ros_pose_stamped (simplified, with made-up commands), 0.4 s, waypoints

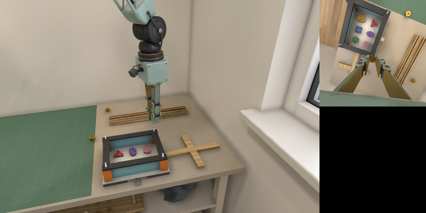R 802 -60 947, 0 0 -100, 41 91 0, 25. Base. Camera 263 -578 1404, 65 58 -48, 66 -75 -3
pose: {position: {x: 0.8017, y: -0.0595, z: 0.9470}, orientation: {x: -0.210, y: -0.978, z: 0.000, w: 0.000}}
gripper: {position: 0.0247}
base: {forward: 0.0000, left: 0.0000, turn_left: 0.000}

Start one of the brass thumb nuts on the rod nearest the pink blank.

pose: {position: {x: 0.7963, y: -0.0624, z: 0.9309}, orientation: {x: -0.141, y: -0.990, z: -0.001, w: 0.000}}
gripper: {position: 0.0004}
base: {forward: 0.0001, left: 0.0000, turn_left: 0.000}
